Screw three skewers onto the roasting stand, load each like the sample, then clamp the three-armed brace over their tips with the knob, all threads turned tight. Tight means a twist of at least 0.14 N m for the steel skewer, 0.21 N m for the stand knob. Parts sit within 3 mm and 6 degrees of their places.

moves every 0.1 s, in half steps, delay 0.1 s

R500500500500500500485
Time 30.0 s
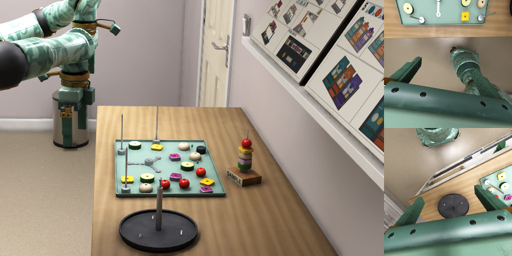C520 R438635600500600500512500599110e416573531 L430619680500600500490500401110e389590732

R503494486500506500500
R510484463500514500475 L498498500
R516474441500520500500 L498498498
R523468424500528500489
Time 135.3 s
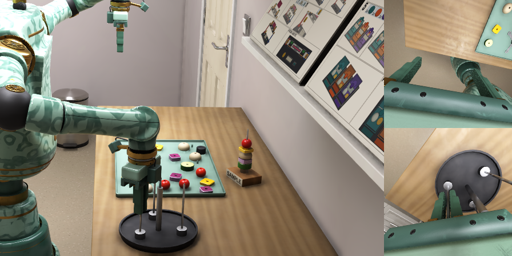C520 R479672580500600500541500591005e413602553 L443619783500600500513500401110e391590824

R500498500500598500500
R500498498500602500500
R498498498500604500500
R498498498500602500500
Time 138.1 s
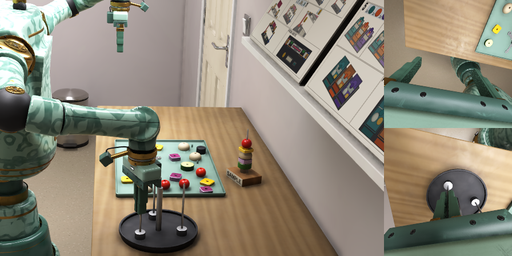C520 R479672579500600500460500592004e413602553 L443619783500600500513500401110e391590824

hold
hold
R500500502500456500515
R500500502500412500508
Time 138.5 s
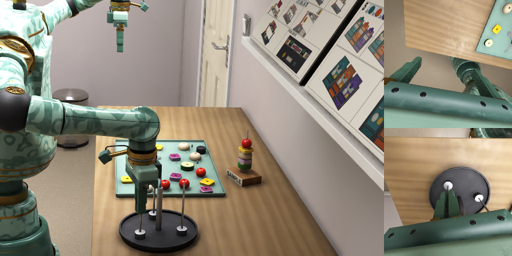C520 R479672579500600500464500593004e413603553 L443619783500600500513500401110e391590824

R498500502502400500500
R498498500502400500500
R500498498500398498500
R500498498500398498500
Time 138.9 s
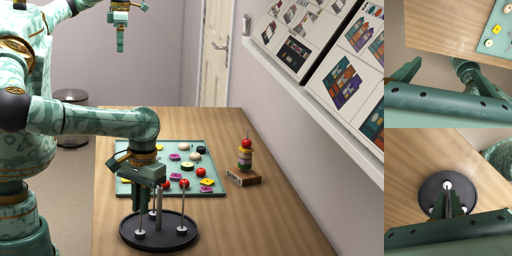C520 R479672580499600500411499546012e413603553 L443619783500600500513500401110e391590824

R500500500500398500500
R500500500500398500500
R500500500500398498500
R498498500500398498500
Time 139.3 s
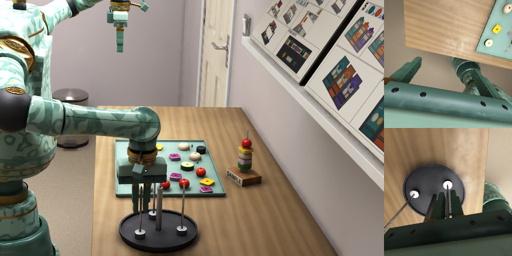C520 R479672580499600500408500461012e413603553 L443619783500600500513500401110e391590824

R498498500500398498500
R500500498500400498500
R500500498498400500500
R500500500498398500500e502492498
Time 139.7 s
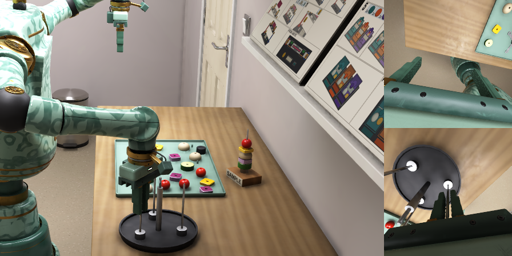C520 R479672580500600500454500411012e413603553 L443619783500600500513500401110e391590824

R500498502500396500500
R500498500502398498500
R498500500500400500500
R498498500500398500500
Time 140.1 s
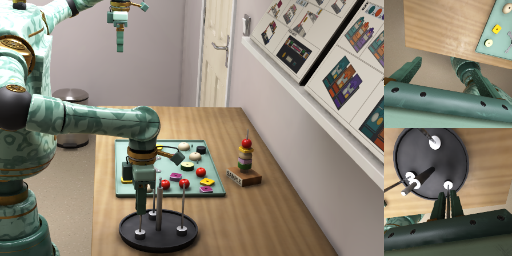C520 R479672580500600500530500405012e413602553 L443619783500600500513500401110e391590824

R500498500500398500500
R500500500500398498500
R500500500500398500500
R498498500500400500500
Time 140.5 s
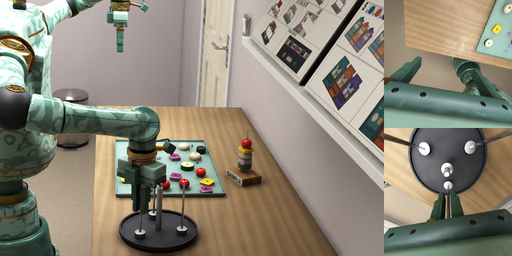C520 R479672580500600500589500454012e413602553 L443619783500600500513500401110e391590824

R500500500500400500500
R500500500500398500500
R500498500500398500500
R498498500500398500500
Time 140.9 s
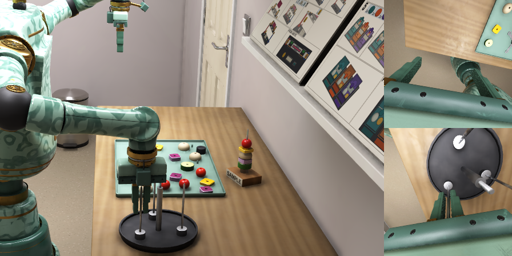C520 R479672580500600500596500529012e414602553 L443619783500600500513500401110e391590824

R498500500500398500500
R500500500500406500500
R500500500500440500500
R500500500500482500488
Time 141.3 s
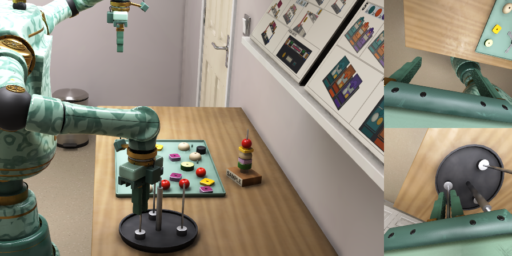C520 R479672580500600500549500587012e414602553 L443619783500600500513500401110e391590824

R500498500500532500500
R500498500500574500500
R498498500500592500500
R498498500500594500500
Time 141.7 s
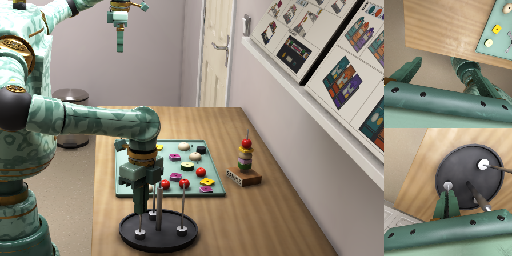C520 R479672580499600500571500571005e414602553 L443619783500600500513500401110e391590824

R498498500500592500500
R500498498500594500500
R498498498500592500500
R498498498500594500500
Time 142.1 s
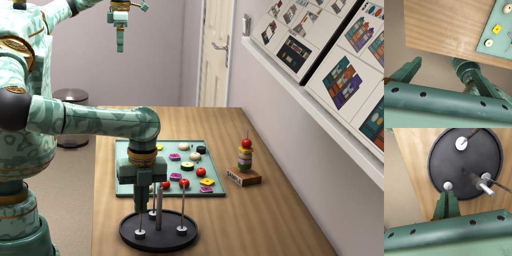C520 R479672580500600500599500516005e414602553 L443619783500600500513500401110e391590824

R498498498500594500500
R498498500500586500500e500494498
R498500500500552500500
R498498500500518500500
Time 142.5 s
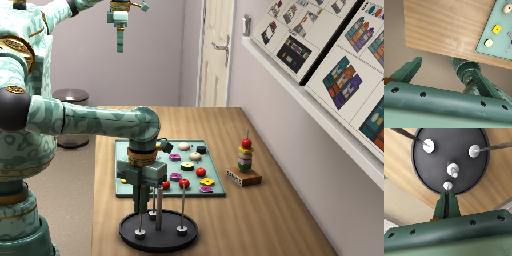C520 R479672580500600500584500445005e414602553 L443619783500600500513500401110e391590824

hold
hold
R498498500500500500533
hold
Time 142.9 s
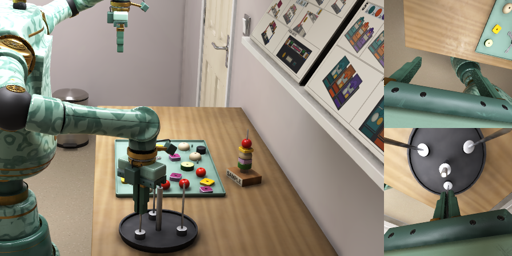C520 R479672580500600500582500442004e413602553 L443619783500600500513500401110e391590824

R498498500
hold
R500500500504498498500
R500500500512496493500
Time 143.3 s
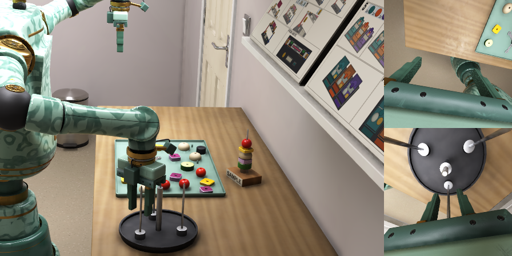C520 R479672580500600500582500442037e413602553 L443619783500600500513500401110e391590824

R500498500519494487500
R500496500527490482500
R500496502535486480500
R500496502539486477500
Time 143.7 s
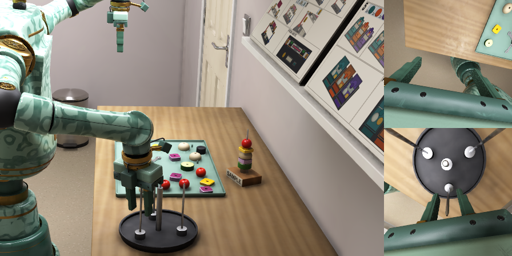C520 R479672580510598518585501448037e405599551 L443619783500600500513500401110e391590824

R500506500533488480500
R500522500525492484500
R500544500515496491500
R500562500
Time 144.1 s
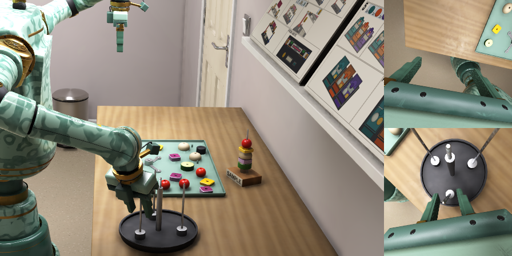C520 R479674580519590538589500455037e402598551 L443619783500600500513500401110e391590824

R500564500
R500550500
R500530500
R498512500
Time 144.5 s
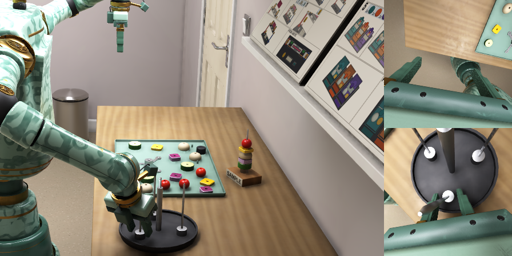C520 R479687580520589541589500455037e406601551 L443619783500600500513500401110e391590824

R498502500
hold
hold
R500500500500498500463
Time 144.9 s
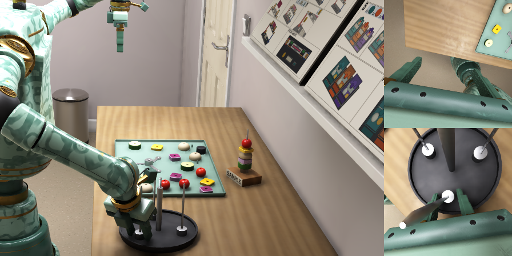C520 R479689580520589541589500455037e407602552 L443619783500600500513500401110e391590824

R500500500500502500500
R500500500500516500500
R500500500500530500500
R500500498500536500500
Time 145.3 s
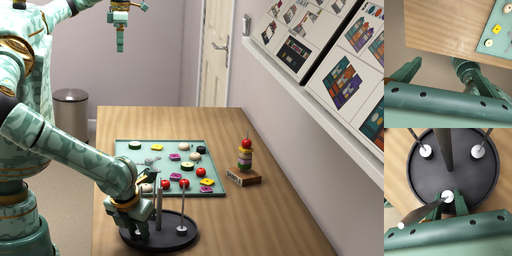C520 R479688580525589538584500445025e405601551 L443619783500600500513500401110e391590824

R500500498500538500500
R500500498500538500500
R500500498500536500500
R500500498500524500500
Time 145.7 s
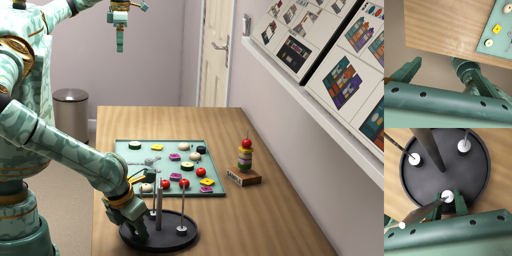C520 R479688580533589531568500427025e403600551 L443619783500600500513500401110e391590824

hold
hold
hold
R500500500500502500514
R500500500500502500513
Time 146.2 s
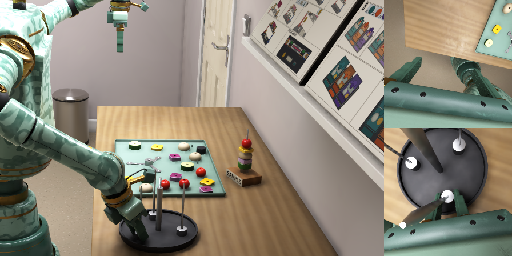C520 R479688580535589528563500422025e402599551 L443619783500600500513500401110e391590824

hold
hold
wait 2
R487482489
R470460478
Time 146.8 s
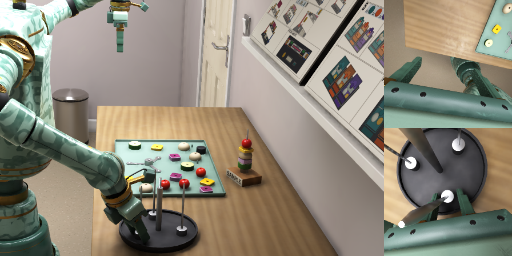C520 R479688580535589528562500422038e400598550 L443619783500600500513500401110e391590824

R458438479500498500500
R455424491502496500503
R464422524502496500500
R478430560500494502500
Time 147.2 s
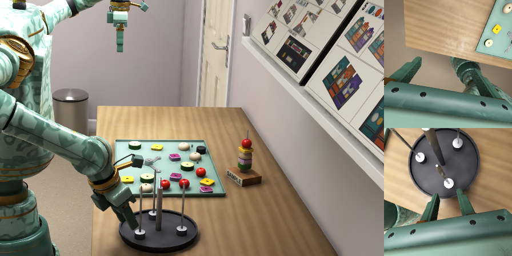C520 R471676576535589529563500423041e390591550 L443619783500600500513500401110e391590824

R491440581500492502500
R498448590500492500503
R498450592500492500500
R498452594502492500500e528520498
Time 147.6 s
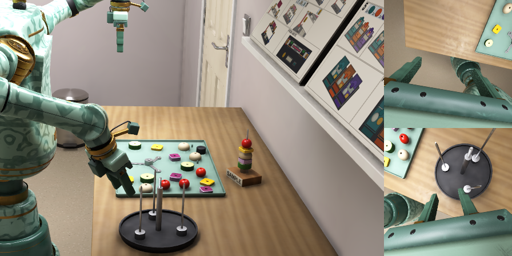C520 R468662592534589530567500426044e387588550 L443619783500600500513500401110e391590824

R503462598502492500500
R507476600500492500504
R509500602500492500500
R513518599502492500500
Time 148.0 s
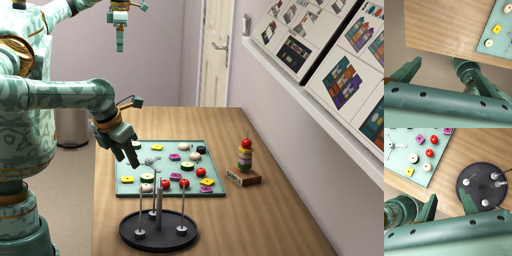C520 R469654614532589532571500430048e397593550 L443619783500600500513500401110e391590824

R516534595502492500500
R518544593500492500504
R518548591500492500500
R518548589500492500500
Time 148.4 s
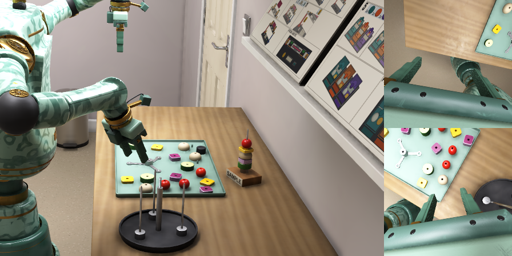C520 R473662638529589534576500435052e423610558 L443619783500600500513500401110e391590824

R518548587500494500500e578552555
R518548583502494498504
R515548573500494498500
R510550559500494500500
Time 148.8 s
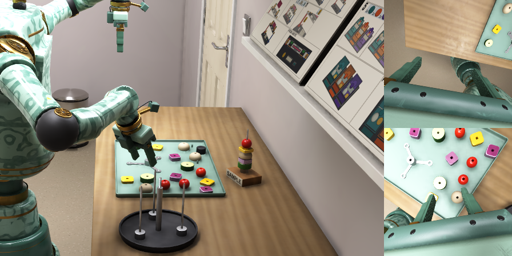C520 R477673657528589536579500439056e438621571 L443619783500600500513500401110e391590824

R507546538
R503540514
R500524500
hold
